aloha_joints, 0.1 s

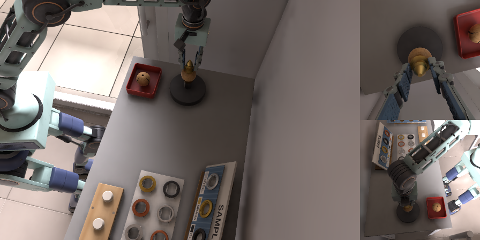R joints -6 37 11 72 -7 73 -57, 598 126 171, -1 -1 -100, -96 28 0, 34. Torso joints 332. Camera 512 -493 952, 5 46 -89, 100 -6 2
[-0.101, 0.638, 0.196, 1.255, -0.126, 1.267, -0.986, 0.25, 0.332]

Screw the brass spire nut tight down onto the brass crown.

[-0.042, 0.645, 0.292, 1.259, -0.184, 1.268, -1.397, 0.25, 0.332]
